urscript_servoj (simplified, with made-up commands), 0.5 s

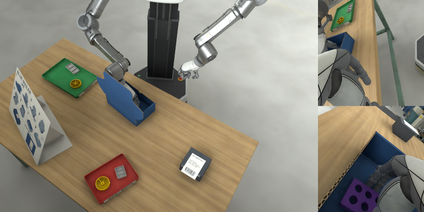R joints 39 38 -59 86 55 -41 -3, 659 -142 819, 0 0 -100, 62 79 0, 51, tips 13 16 134, 26 83 136, 7 83 135, -11 46 60. L joints 94 53 -123 112 114 -21 -45, 541 182 949, 2 18 -98, 10 98 18, 21, tips 15 -25 122, 17 -77 123, 7 -47 80, -11 -44 71. Torso joints 852. Base. Camera 1565 36 2052, -59 -1 -81, -7 100 4
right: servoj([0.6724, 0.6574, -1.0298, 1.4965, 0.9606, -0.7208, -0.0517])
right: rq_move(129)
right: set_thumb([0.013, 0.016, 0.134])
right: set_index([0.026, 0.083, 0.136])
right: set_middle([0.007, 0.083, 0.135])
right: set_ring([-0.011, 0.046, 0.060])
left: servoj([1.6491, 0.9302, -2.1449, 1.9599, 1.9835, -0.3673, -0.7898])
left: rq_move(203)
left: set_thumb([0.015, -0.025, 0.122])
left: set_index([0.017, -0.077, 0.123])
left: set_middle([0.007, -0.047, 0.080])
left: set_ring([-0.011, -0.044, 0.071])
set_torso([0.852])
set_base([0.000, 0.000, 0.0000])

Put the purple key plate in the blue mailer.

right: servoj([0.6717, 0.6562, -1.0305, 1.4945, 0.9584, -0.7208, -0.0511])
right: rq_move(119)
right: set_thumb([0.013, 0.013, 0.134])
right: set_index([0.026, 0.085, 0.136])
right: set_middle([0.007, 0.086, 0.135])
left: servoj([1.6477, 0.9300, -2.1428, 1.9580, 1.9852, -0.3695, -0.7915])
left: set_thumb([0.016, -0.024, 0.122])
left: set_middle([0.007, -0.047, 0.079])
set_base([0.000, 0.000, 0.0003])
